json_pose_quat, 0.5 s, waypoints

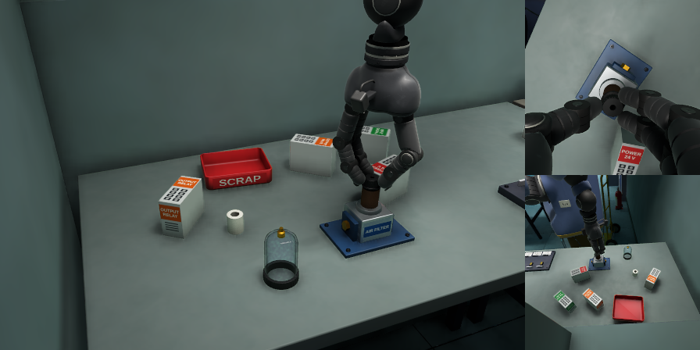R 502 46 121, 0 0 -100, 98 21 0, 17, tips 0 -23 177, 15 16 179, -15 17 179. Camera 85 581 482, 70 -53 -48, -61 -79 -1
{"arm": {"position": [0.502, 0.046, 0.121], "rotation": [0.003, 0.629, 0.778, -0.001], "gripper": 0.017, "thumb": [0.000, -0.023, 0.177], "index": [0.015, 0.016, 0.179], "middle": [-0.015, 0.017, 0.179]}}

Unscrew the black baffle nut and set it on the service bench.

{"arm": {"position": [0.502, 0.046, 0.120], "rotation": [0.004, 0.899, 0.438, -0.004], "gripper": 0.029, "thumb": [0.000, -0.026, 0.177], "index": [0.015, 0.026, 0.179], "middle": [-0.015, 0.025, 0.178]}}
